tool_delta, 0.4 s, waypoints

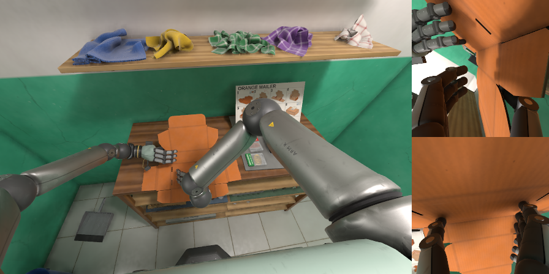R -62 678 364, -19 66 72, -98 -8 -19, 126, tips 0 -75 145, 23 76 145, 0 74 147, -23 74 147. L -166 621 448, 95 27 15, -27 49 83, 49, tips 0 35 145, 23 -32 147, 0 -32 147, -23 -32 147. Base. Head -7 48. Camera 1506, 0 74 67, 100 0 0

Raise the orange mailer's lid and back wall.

R506500505504500496500t500500500i500494503m500500500r500499500 L516474496500506539484t500493499i500500500m500500500r500500500 B500500500 E503500
